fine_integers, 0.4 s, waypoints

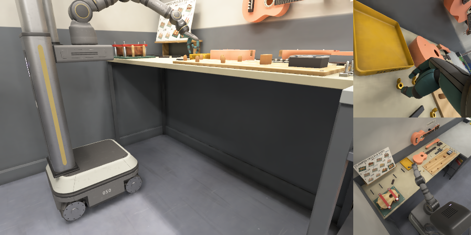R 599 -271 847, 0 0 -100, 58 -81 0, 15, tips 13 20 105, 13 59 106, 5 37 63. Base. Camera -286 -1228 877, 58 74 -32, 78 -62 -1
59861,-27095,84739,-29915,-9582,80,1516,1283,1987,10460,1302,5864,10565,515,3662,6265,0,0,0

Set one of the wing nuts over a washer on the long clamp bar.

59885,-27179,81242,-29991,-9483,115,1548,1304,1986,10493,1308,5883,10556,509,3723,6209,-19,-4,0
